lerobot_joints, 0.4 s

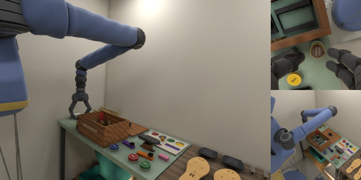R joints 96 9 -114 117 -67 -5 40, 546 86 94, 0 0 -100, -91 42 0, 45, tips 0 -35 177, 15 33 178, -15 33 178. Torso joints 778. Base. Camera -38 -796 421, 81 57 -11, 58 -81 7
{"j1.pos": 96.1, "j2.pos": 9.2, "j3.pos": -114.4, "j4.pos": 116.9, "j5.pos": -66.7, "j6.pos": -5.1, "j7.pos": 40.4, "grip.pos": 30, "thumb_x.pos": 0.0, "thumb_y.pos": -34.5, "thumb_z.pos": 176.5, "index_x.pos": 15.2, "index_y.pos": 33.0, "index_z.pos": 177.8, "middle_x.pos": -15.2, "middle_y.pos": 33.1, "middle_z.pos": 177.9, "t1.pos": 777.8, "forward.pos": 0.0, "left.pos": 0.0, "turn_left.pos": 0.0}

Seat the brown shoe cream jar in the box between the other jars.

{"j1.pos": 93.7, "j2.pos": 8.9, "j3.pos": -115.8, "j4.pos": 115.6, "j5.pos": -65.8, "j6.pos": -7.5, "j7.pos": 39.4, "grip.pos": 30, "thumb_x.pos": 0.0, "thumb_y.pos": -34.6, "thumb_z.pos": 176.5, "index_x.pos": 15.2, "index_y.pos": 33.0, "index_z.pos": 177.7, "middle_x.pos": -15.2, "middle_y.pos": 32.7, "middle_z.pos": 177.8, "t1.pos": 777.8, "forward.pos": 0.0, "left.pos": 0.0, "turn_left.pos": 0.0}
